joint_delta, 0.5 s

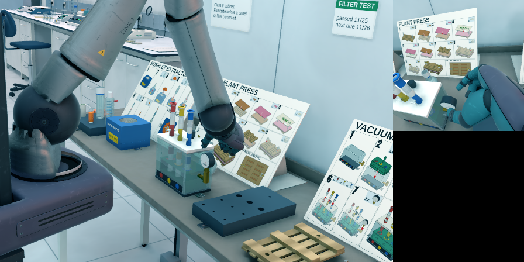R joints 38 34 16 120 -71 -35 88, 536 -25 962, 23 70 -68, 95 -32 -2, 25, tips 15 19 124, 15 74 126, 7 43 74, -10 40 65, -21 39 59. Torso joints 699. Base. Camera -375 -707 1340, 74 61 -29, 65 -76 7

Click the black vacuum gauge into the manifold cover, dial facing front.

R525329493612562538539501t500500500m500500500r500500501l500500500 B500500500
